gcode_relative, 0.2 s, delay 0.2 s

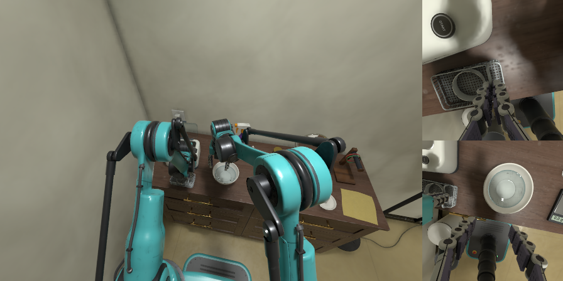R 533 74 220, 0 0 -100, 0 -100 0, 60. L 534 233 62, 0 0 -100, 0 -100 0, 2. Camera 52 17 968, 64 13 -76, 19 -98 0

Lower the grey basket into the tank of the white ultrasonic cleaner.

T2 G91 G1 X0.6 Y-0.4 Z38.9 A0.0 B0.0 C0.0 S0.0
